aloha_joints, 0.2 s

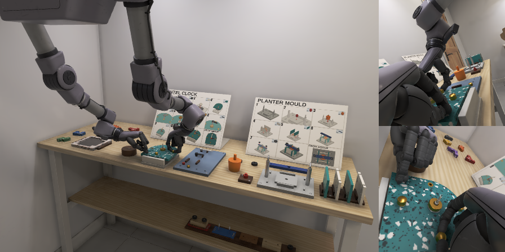R joints 12 -4 62 34 -63 -68, 444 -133 40, -11 5 -99, 53 85 -2, 1, tips 14 34 108, 22 57 110, 5 45 63, -12 43 56, -28 40 51. L joints 14 -4 39 85 -66 -108, 380 -20 49, 1 -65 -76, -42 68 -59, 0, tips 12 -53 120, 21 -52 126, 5 -44 69, -11 -41 62, -27 -38 56. Torso joints 790. Base. Camera -583 -649 511, 88 38 -28, 40 -92 2
[0.252, -0.071, 0.681, 1.477, -1.154, -1.876, 0.00, 0.012, -0.053, 0.120, 0.021, -0.052, 0.126, 0.005, -0.044, 0.069, -0.011, -0.041, 0.062, -0.027, -0.038, 0.056, 0.214, -0.066, 1.079, 0.585, -1.098, -1.189, 0.02, 0.014, 0.034, 0.108, 0.022, 0.057, 0.110, 0.005, 0.045, 0.063, -0.012, 0.043, 0.056, -0.028, 0.040, 0.051, 0.790, 0.000, 0.000, 0.000]

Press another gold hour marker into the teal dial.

[0.248, -0.072, 0.681, 1.470, -1.148, -1.875, 0.00, 0.016, -0.051, 0.122, 0.021, -0.045, 0.123, 0.005, -0.043, 0.069, -0.012, -0.041, 0.062, -0.027, -0.038, 0.056, 0.208, -0.064, 1.061, 0.585, -1.082, -1.200, 0.00, 0.020, 0.058, 0.095, 0.020, 0.034, 0.093, 0.005, 0.045, 0.064, -0.012, 0.043, 0.056, -0.028, 0.040, 0.052, 0.789, 0.000, 0.000, 0.000]
